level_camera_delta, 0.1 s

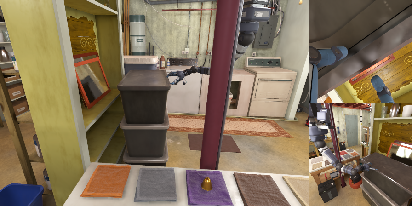R 142 368 1629, -92 39 -2, -38 -91 -14, 58, tips 0 -37 147, 114 0 129, 0 37 146, -115 0 129. Base. Camera 677, 0 35 94, 100 0 0

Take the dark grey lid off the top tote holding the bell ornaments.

R494500500500500500501t500500500i500500500m500500500r500500500 B500500500
